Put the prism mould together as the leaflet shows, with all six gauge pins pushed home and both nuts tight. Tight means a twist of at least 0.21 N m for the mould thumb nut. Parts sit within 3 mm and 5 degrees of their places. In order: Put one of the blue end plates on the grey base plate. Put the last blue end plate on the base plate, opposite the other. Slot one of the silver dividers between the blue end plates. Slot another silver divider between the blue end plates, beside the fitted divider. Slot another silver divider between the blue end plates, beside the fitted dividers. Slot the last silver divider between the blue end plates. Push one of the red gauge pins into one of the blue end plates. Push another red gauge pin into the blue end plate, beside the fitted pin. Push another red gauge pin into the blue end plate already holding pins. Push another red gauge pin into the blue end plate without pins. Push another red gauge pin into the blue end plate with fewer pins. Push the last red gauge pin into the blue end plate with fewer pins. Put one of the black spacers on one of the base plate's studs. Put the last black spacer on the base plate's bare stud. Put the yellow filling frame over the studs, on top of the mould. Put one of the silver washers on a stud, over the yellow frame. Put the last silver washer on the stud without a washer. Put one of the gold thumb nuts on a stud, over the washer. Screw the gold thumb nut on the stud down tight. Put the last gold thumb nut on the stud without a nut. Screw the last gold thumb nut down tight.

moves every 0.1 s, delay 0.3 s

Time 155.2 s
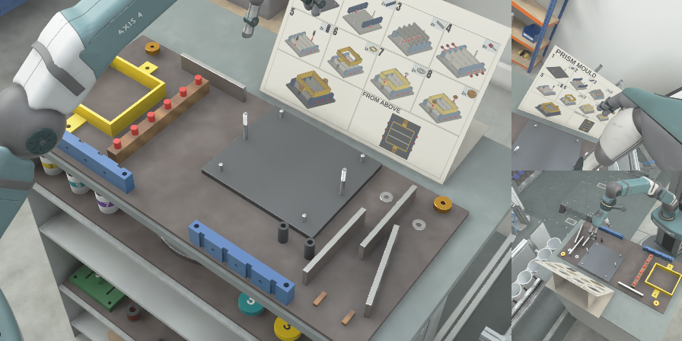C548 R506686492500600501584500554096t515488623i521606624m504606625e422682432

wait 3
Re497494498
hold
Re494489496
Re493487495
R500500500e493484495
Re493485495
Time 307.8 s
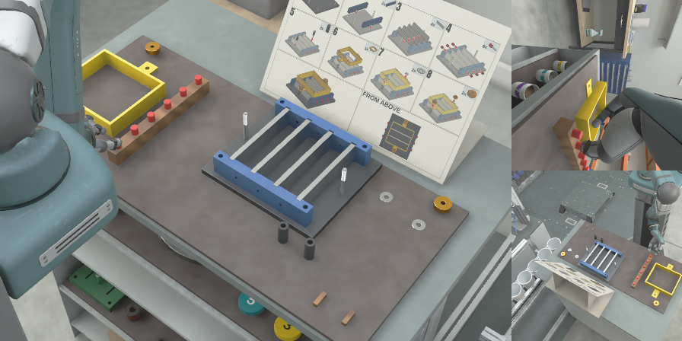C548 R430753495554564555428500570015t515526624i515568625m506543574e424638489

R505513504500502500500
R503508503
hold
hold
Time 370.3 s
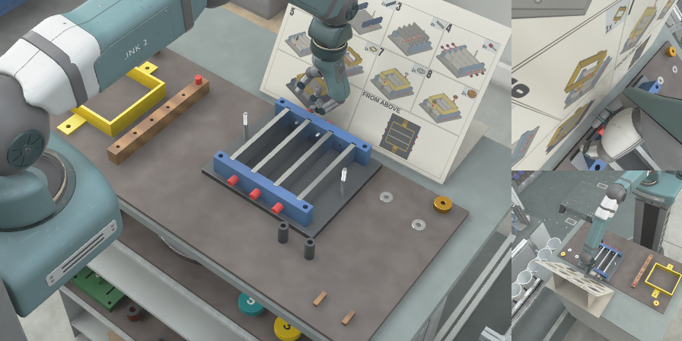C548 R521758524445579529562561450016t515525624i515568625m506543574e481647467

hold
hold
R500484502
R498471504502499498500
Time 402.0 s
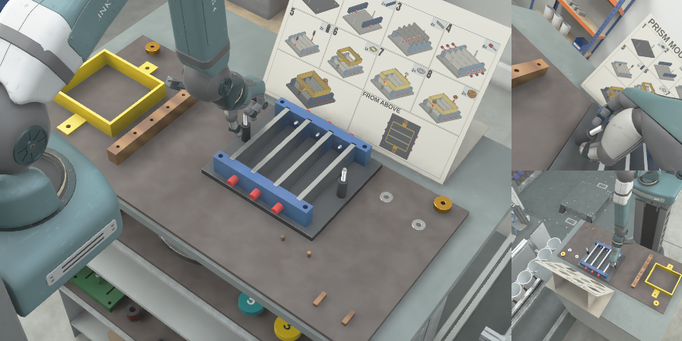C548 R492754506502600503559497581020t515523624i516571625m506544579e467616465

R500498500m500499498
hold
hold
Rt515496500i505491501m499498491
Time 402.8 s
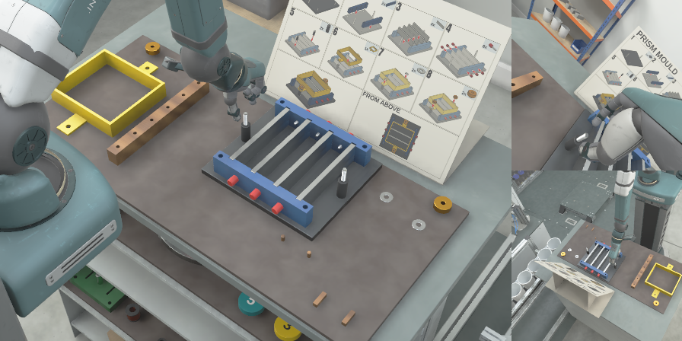C548 R492745506502600503559497581020t519522624i517569626m506543572e464608461

Rt511500498
Rt510500498
Rt509500498
Rt509500498
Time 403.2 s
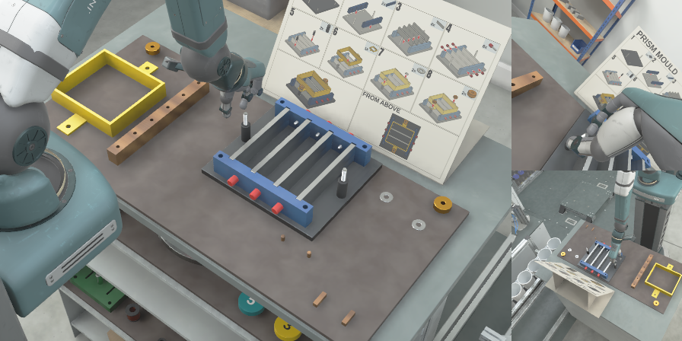C548 R492745506502600503559497581010t537518623i520545618m505540564e464608461

Rt509501497
Rt509501497
Rt509501497
R499500501499499500500t508501497
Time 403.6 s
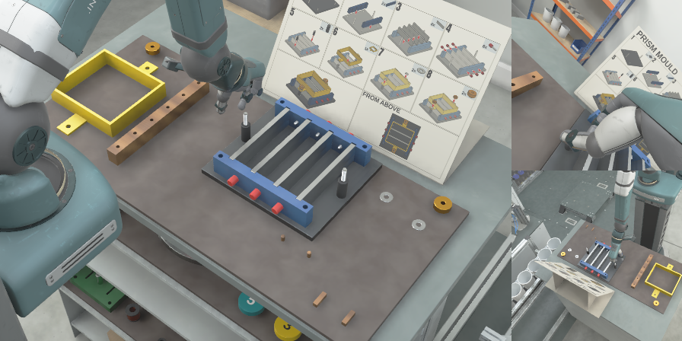C548 R492745506502600503559497581008t549518621i520542616m505540564e464608461

R490501506496492498500t507501497
R479502512492483495500t506501497
R469503517489475493500t505501497
R463504521487469492500t505501497
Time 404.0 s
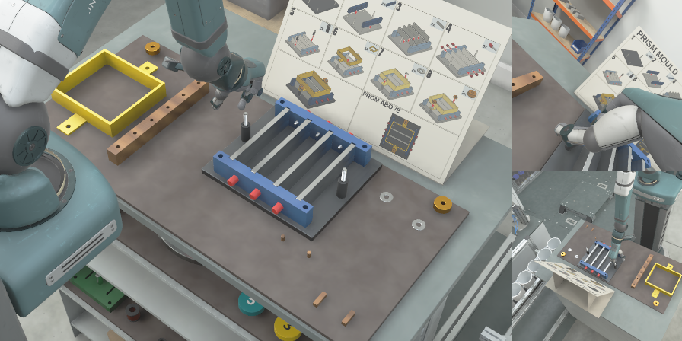C548 R492745506501600502558497581008t561519617i520542616m505540564e464608461

R460505522486467491500t505501497
R459505522486466491500t505501497
R457505522487465491500t504500498
R457505522488465492500
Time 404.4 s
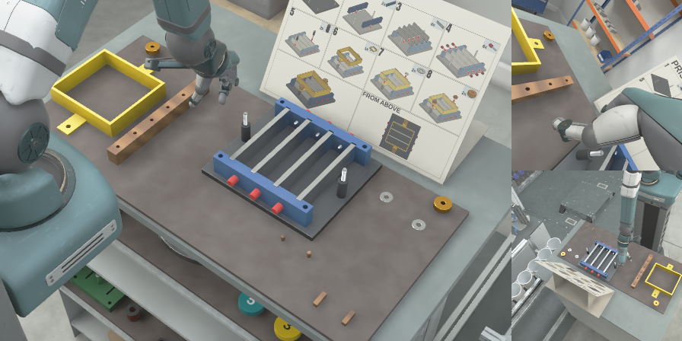C548 R481746512512599489528507596006t568520613i520542616m505540564e457608466

R457505521489465492500
R457505520489465492500
R457505520490465492500
R457505520490464492500
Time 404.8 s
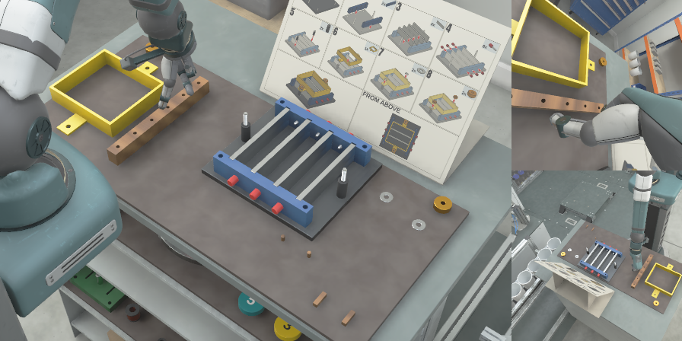C548 R465749521533593482480525595006t573520610i520542616m505540564e446610472

R457505520490464493500
R457505519491464493500
R458505519491464493500
R458505518491464494500
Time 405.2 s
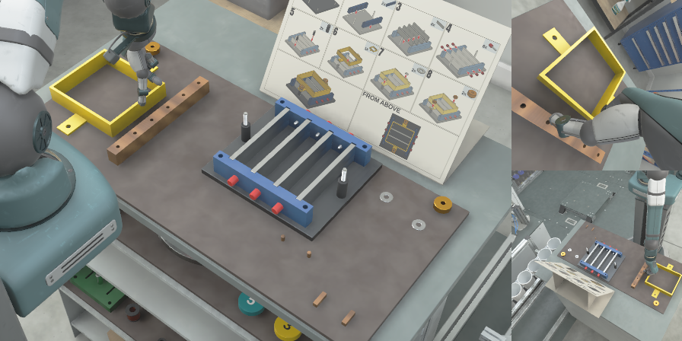C548 R448750530551585491440543567006t573520610i520542616m505540564e435614477

R458505519491464494500
R459504519492464495500
R460504519492465496500
R463504518492467496500
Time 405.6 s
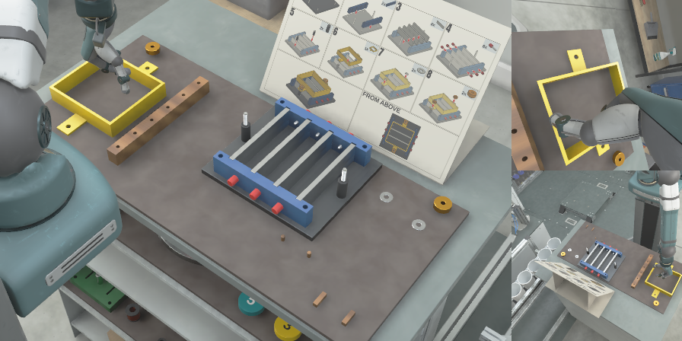C548 R431752540560580509421557521006t573520610i520542616m505540564e424621482

R468504516493471497500
R473503514495476498500
R479502511496481499500
R485502507497486499500
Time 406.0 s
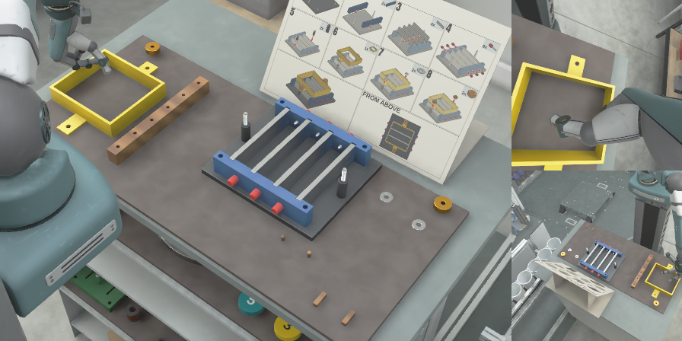C548 R414754549555578530426562473006t573520610i520542616m505540564e413630485

R492501504498492500500
hold
hold
hold
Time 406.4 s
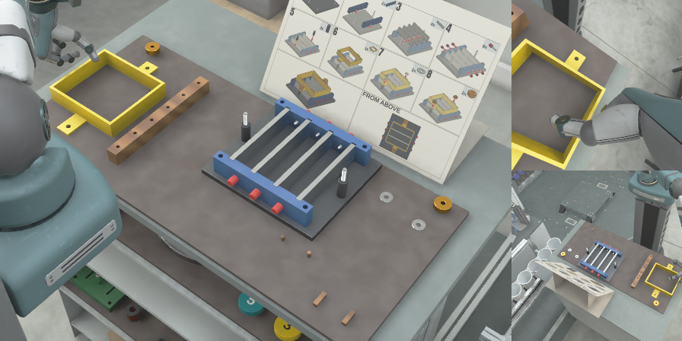C548 R404755554546580539439560448006t573520610i520542616m505540564e408637486

Rt484501508
Rt481517509
Rt483525504
Rt491527498
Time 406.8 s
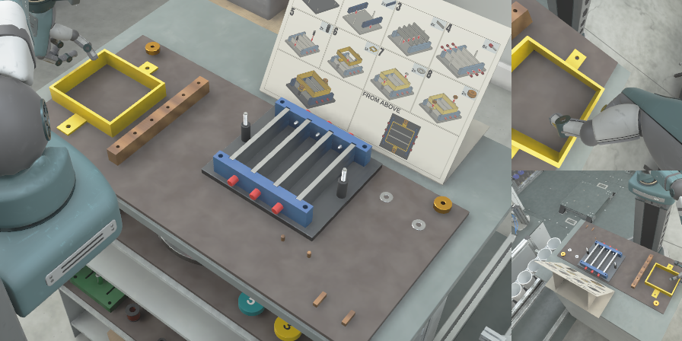C548 R404755555545580540441560447006t573520610i520542616m505540564e408638486

hold
hold
hold
hold
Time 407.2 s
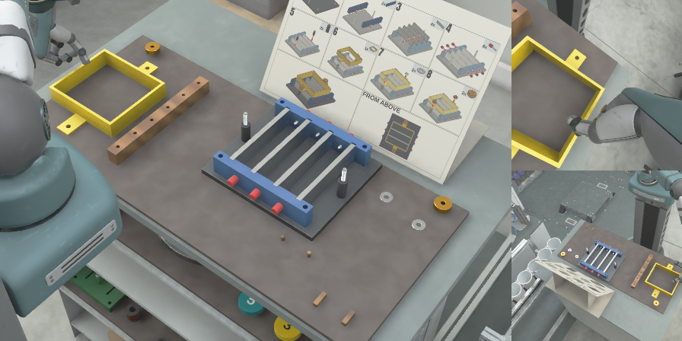C548 R404755555545580540440560447000t553542617i520542616m505540564e408638486

hold
R502511500
R502522500
R502525500
R501519500
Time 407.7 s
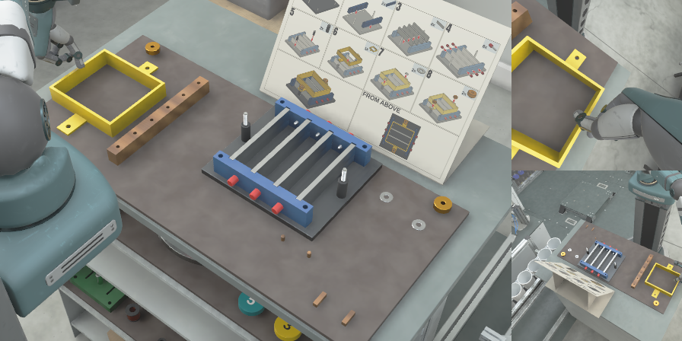C548 R404755555545580540440560447000t552551615i520542616m505540564e408638486

R500510500
hold
hold
hold
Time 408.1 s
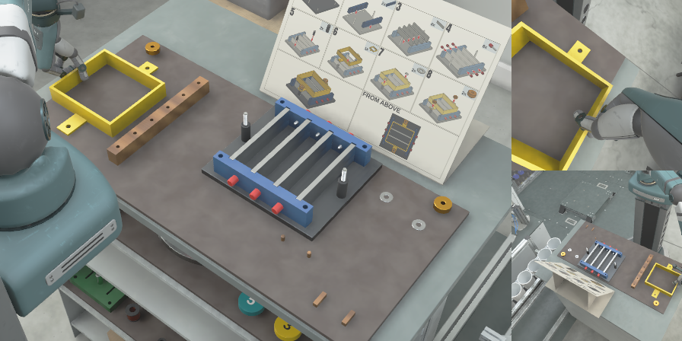C548 R404764555545580540440560447000t552551615i520542616m505540564e408645488

Rt478506501
hold
Rt477507499
R500501499500500500500t478505499
Rt478504499i501496498
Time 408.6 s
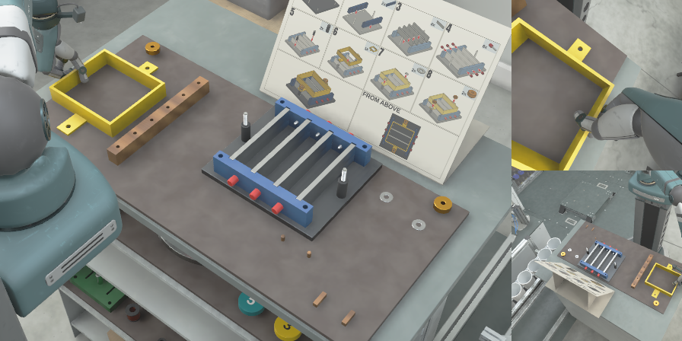C548 R404765555545580540440560447000t547552616i520542616m505540564e408646488

Rt477503500i500494497
Rt478503500i499492495
Rt478507499i497491494
Rt479512497i497491493
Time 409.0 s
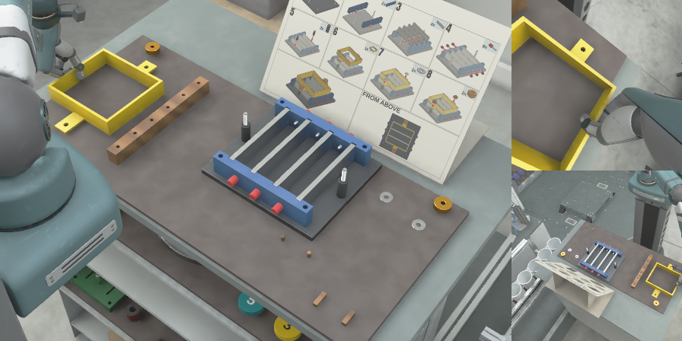C548 R404765555545580541441561447000t540553615i520544617m505540564e408645488

hold
hold
R500488501
R500474501
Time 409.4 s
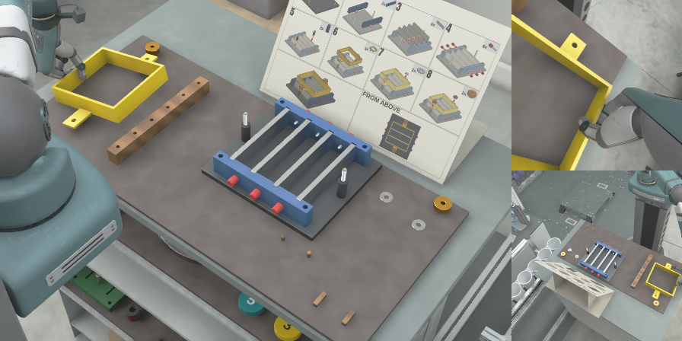C548 R404765554545580541441560447000t539549616i521541617m505540564e408645488

R500466500
R500466498
R500471499
R500479500
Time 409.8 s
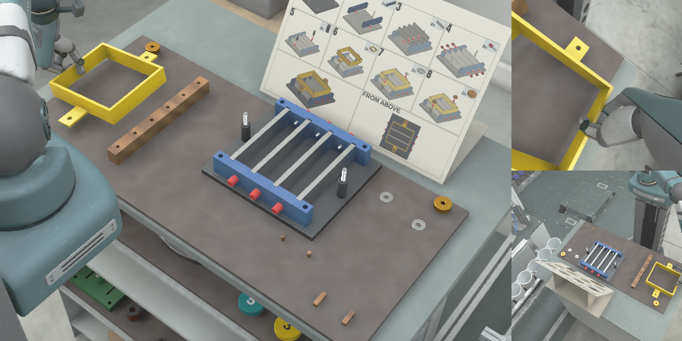C548 R404760555545580541440560447000t539550616i521542617m505540564e408641487

R500488500
hold
hold
hold
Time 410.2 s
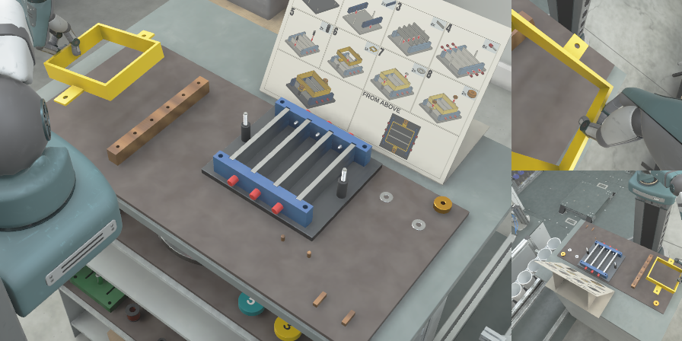C548 R404749555545580541440561447000t539550616i521542617m505540564e408632485

R516498494499506499500
R533496488500511499500
R546495483501515500500
R551495481501518500500
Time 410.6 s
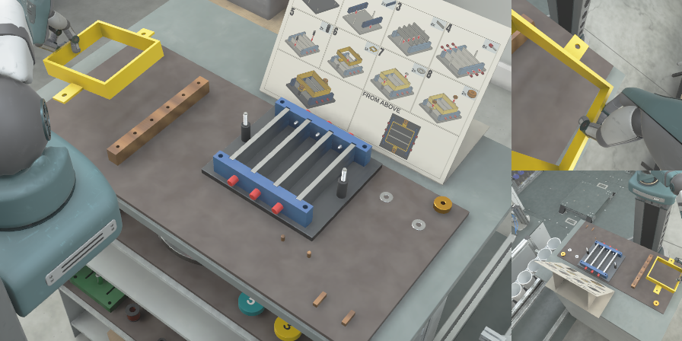C548 R404748555545580541440560447000t539550616i521542617m505540564e408632485

R553495481501519499500
R554495481501519499500
R554495481501520499500
R555495481501520500500
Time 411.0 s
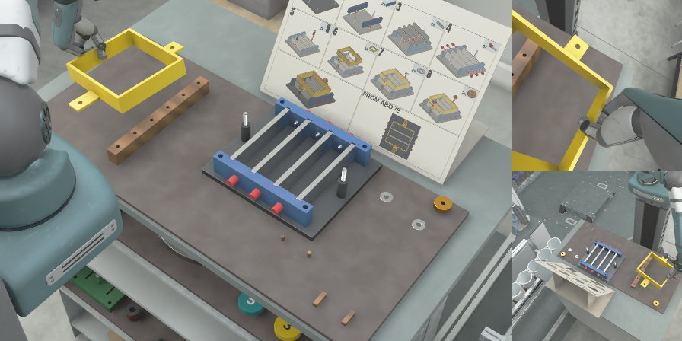C548 R419747549551579534432561459000t539550616i521542617m505540564e418624483

R555495482501520499500
R555496482501521499500
R555495481501521499500
R555495481501521499500
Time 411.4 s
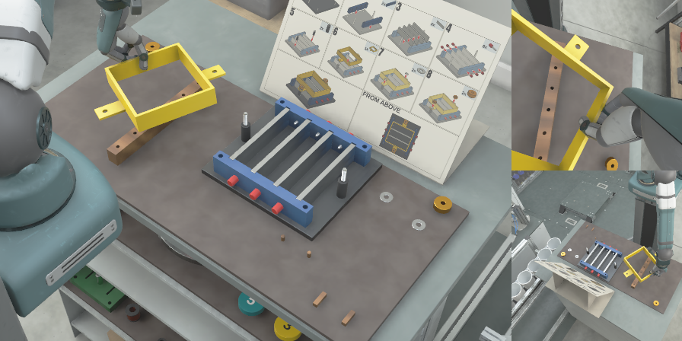C548 R445745539559579518423562485000t539550616i521542617m505540564e431618480

R555495481501521499500
R555495482501521499500
R556495481501521499500
R556495481501521499500
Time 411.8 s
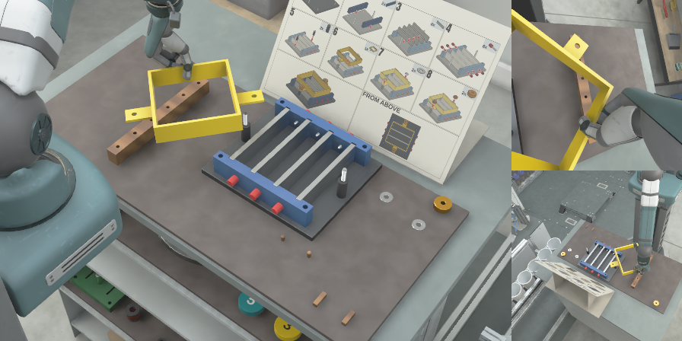C548 R465744532562578504422561508000t539550616i521542617m505540564e444615476

R556495481501521499500
R556495481501520499500
R556495481501520499500
R555495482501520500500
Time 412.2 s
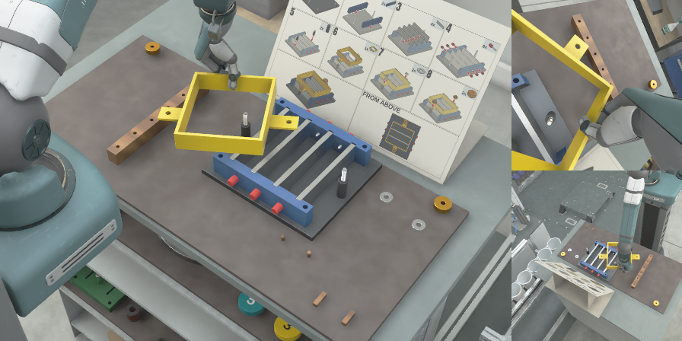C548 R491742522560579486430560537000t539550616i521542617m505540564e457615471

R550496483501517500500
R543496485500514499500
R532499489500511499500
R522502492500508500500
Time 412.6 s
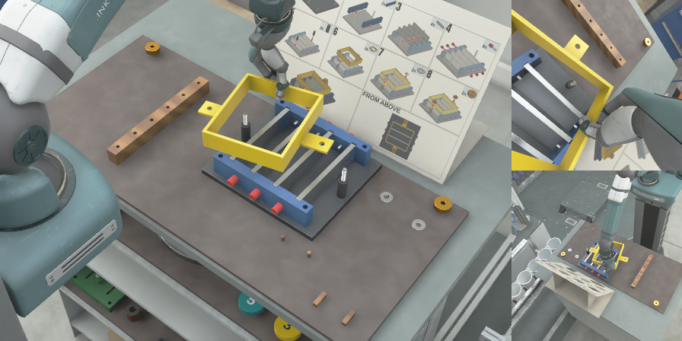C548 R512741515555579473442559556000t539550616i521542617m505540564e468617465

R511502495499504500500
hold
hold
hold
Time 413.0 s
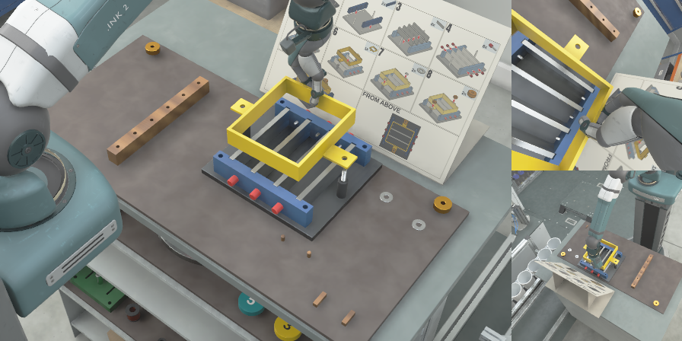C548 R528741508548580464455557569000t539550616i521542617m505540564e476621462

hold
R500499500498500501500
R499500500
R498503499
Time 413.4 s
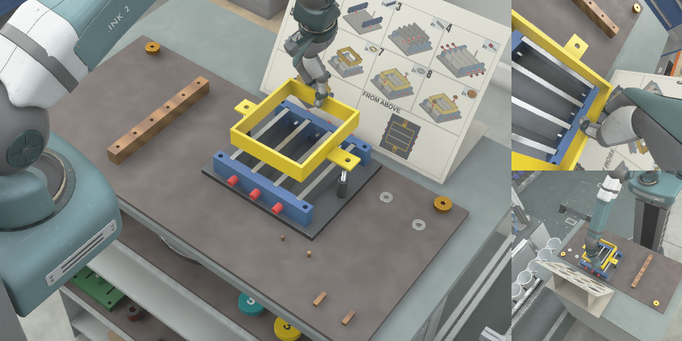C548 R529741508548580464456557569000t539550616i521542617m505540564e476621461

R498504499500500500500
R499504499
R499504500
R499505500
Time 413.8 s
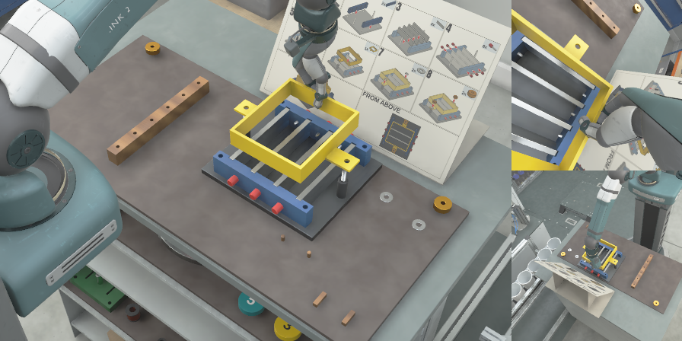C548 R529742508548580464456558569000t539550616i521542617m505540564e476622462

R499505500
R499504499
R499504499
R500505500499501501500
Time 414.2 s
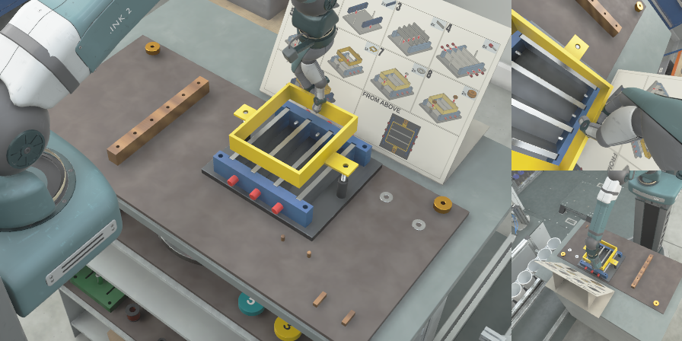C548 R529744508548580464456557569000t539550616i521542617m505540564e477623462

R500504500
hold
hold
hold
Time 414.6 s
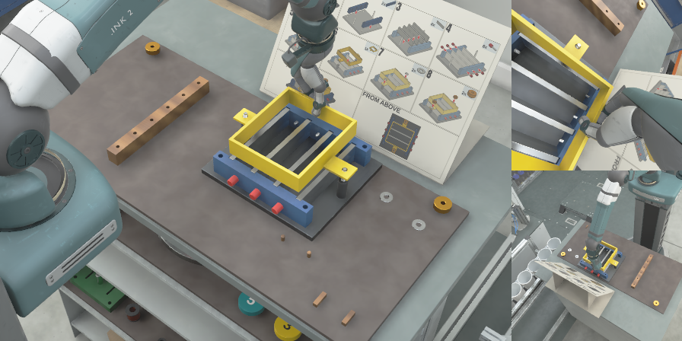C548 R529746507548580464456557569000t539550616i521542617m505540564e477625463

hold
R500503500
R499508500
R499510500
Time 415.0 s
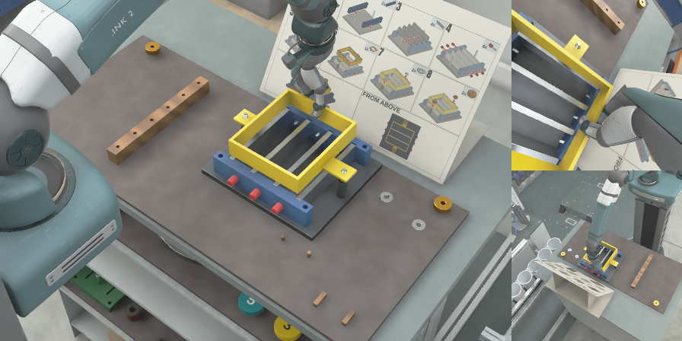C548 R529747507548580464457557570000t539550616i521542617m505540564e477625463

R500508500
R500504499
hold
hold
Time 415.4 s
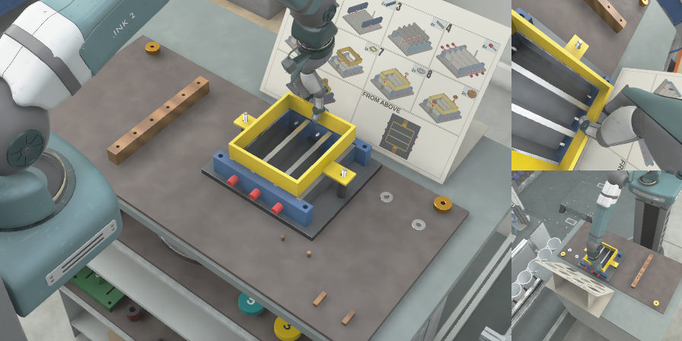C548 R529750508548580464457557570000t539550616i521542617m505540564e478627463

hold
Rt496508497i499499499
Rt502508496i499498498
R500500500i499498497
Rt502507497i500496496
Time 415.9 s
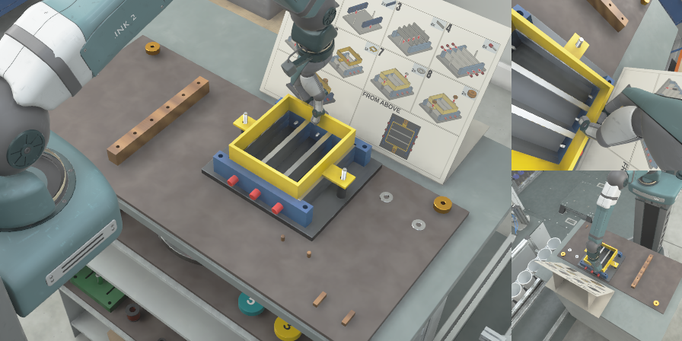C548 R529751508548580464457557570000t539550616i521542617m505540564e478628464

R500500500500500500500t502505498i501496496
Rt502504498i500496497
Rt502504498i499496498
Rt503503498i500497500
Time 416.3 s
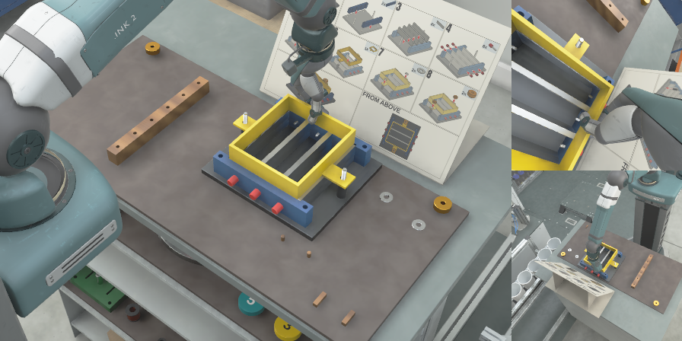C548 R529751507547580463456557569000t542555614i519542616m506540564e478628464

hold
Rt509502496i500502502
R500501499501500499500t509502496i500505503
Rt508501497i501507504
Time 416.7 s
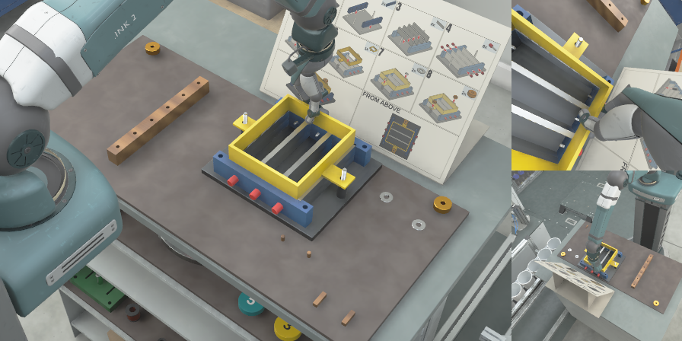C548 R529751508547580463456557569000t547558612i520539614m506540564e478628464

Rt503501498i502507503
R500498499i502504501
R500487500i501498499
R499475500i499493496
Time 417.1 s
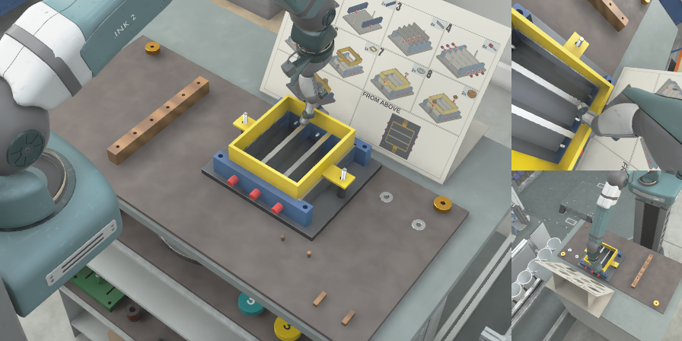C548 R529751508548580464457557570000t556560608i520543617m506540564e478628464

R499472499t499500501i497488493
R500477499
R501488500i500499500
Ri501504503
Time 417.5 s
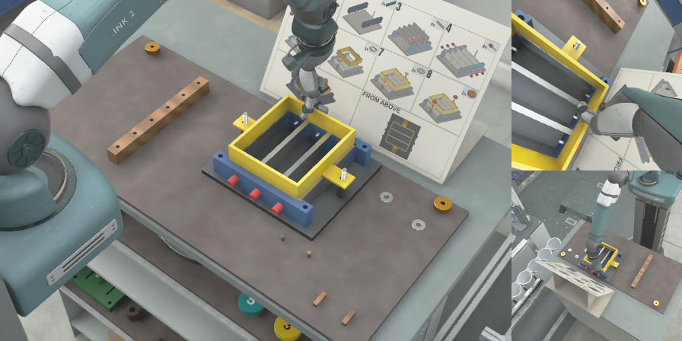C548 R529748508548580464457557570000t557561607i522546618m506540564e477624463

hold
Ri501503502
Ri500502501
Rt499492505i501509506m500500501
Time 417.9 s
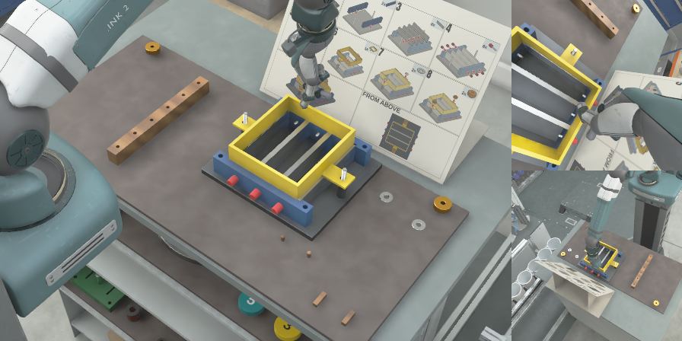C548 R529740507548580464457557570000t556561608i520538614m506540564e476620461

Rt492471515i502527511m500501504
Rt478447518i498549510m501502507
Rt472442511i497549503m501501506
Rt471454500i496536496m500503507
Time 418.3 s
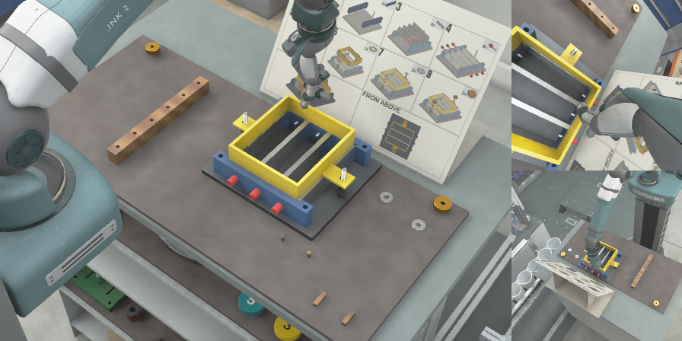C548 R529740507548580464457557570000t556559609i521543618m506540564e476620461

Rt480475496i495517495
Rt488490497
Ri498502499
hold
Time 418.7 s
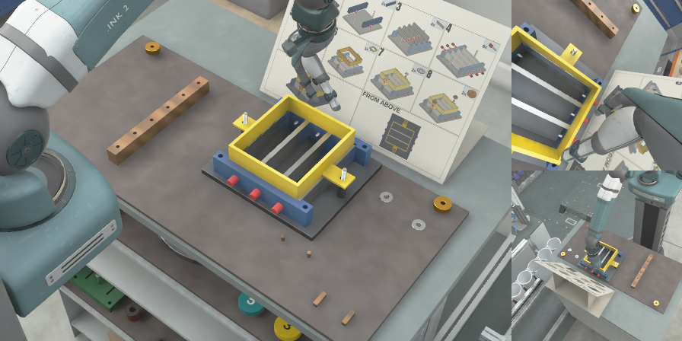C548 R529740507548580464457557570058t528498626i519599626m506542572e476620461

hold
R505489494503509500500t499504501i500496501
R511479487506520499500t500515501i500482498
R517475480509529499500t500516499i500482496
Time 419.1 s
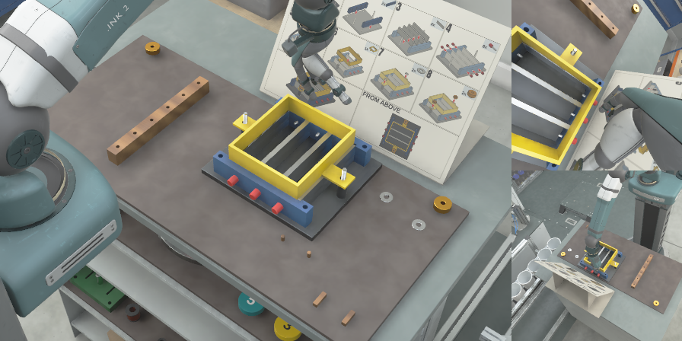C548 R529740507548580464457557570072t516488623i515605623m506544574e476620461

R520478476511534499500t500513496i500484488
R522488475513536499500t500511489i501487485
R522499475514536499500t500511484i501489489
R522508474514536499500t501511487i501492495
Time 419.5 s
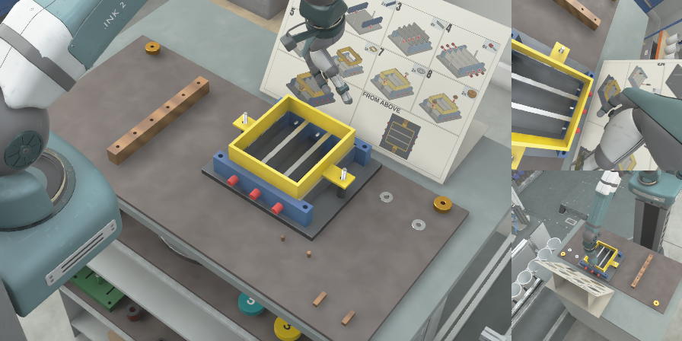C548 R532735504542582460472553580056t516498624i515592623m506544574e476614456

R523513473515535499500t500510493
R522519472516535499500t500503498
R521525472517535500500
R520534472517533500500t500502499i500497499m500500499
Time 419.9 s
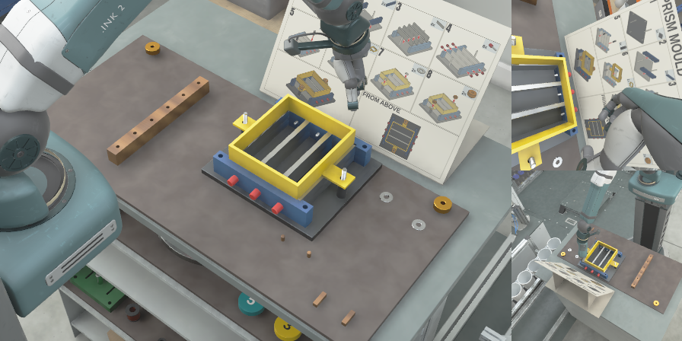C548 R541732492519590461525534591029t516516609i517574608m506544574e479610448

R519541474517530499500i500499500m501500500
R516543477514525499500i500497499m500500499
R513540481512520499500i500501500m500500501
R509533486509515499500
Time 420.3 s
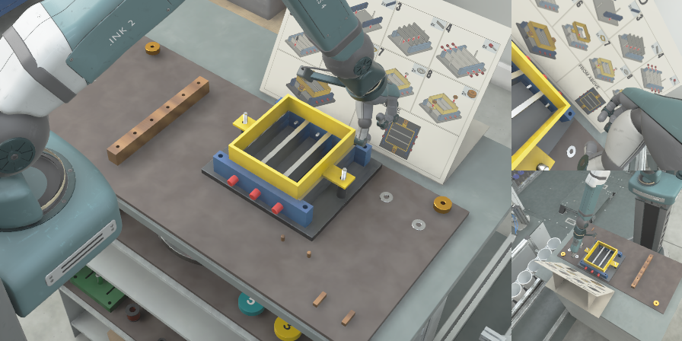C548 R549743481503598479568514572023t516520607i517571607m506544574e487615443

R506525490507510499500i500502501
R504513494504505499500
R501505497501502500500
Rm500500499
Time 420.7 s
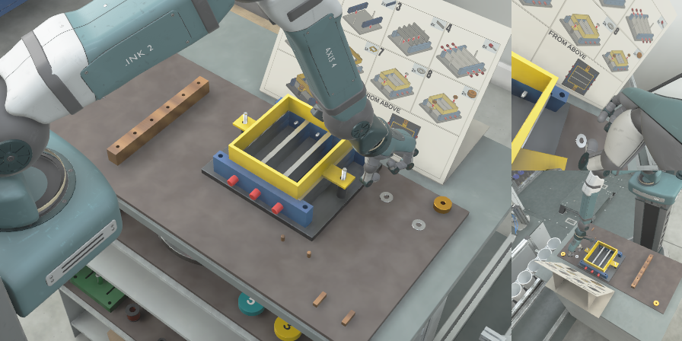C548 R554759474500600497587502548020t516522606i517571607m506544575e495627441

hold
R501501500
R501509500
R500518500
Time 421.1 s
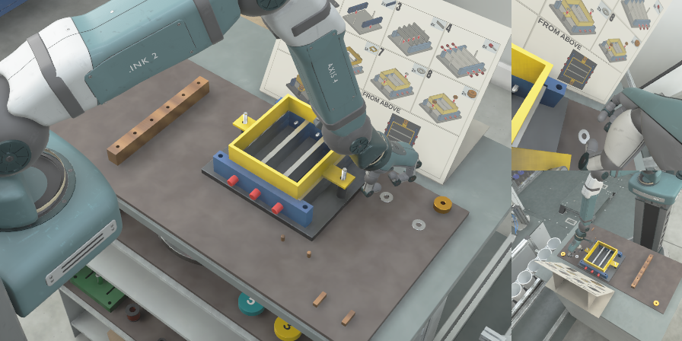C548 R555763472500600500590500544021t516522606i517572608m506544574e497630440

R500520500
R500516500
R500509500
hold
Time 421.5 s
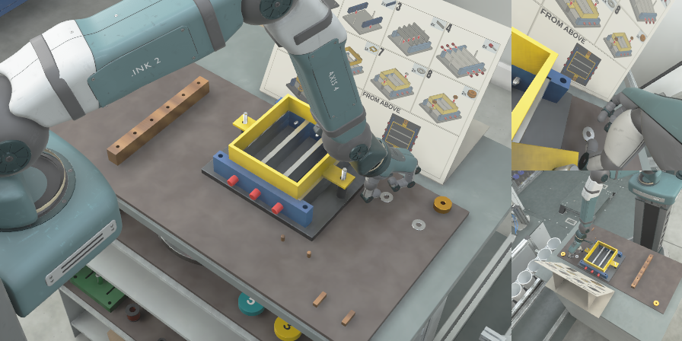C548 R555768472500600500590500544021t516522606i517572608m506544574e498634440

hold
Rt501504500i500495500
R500500500
hold
Rt500502500i500496500
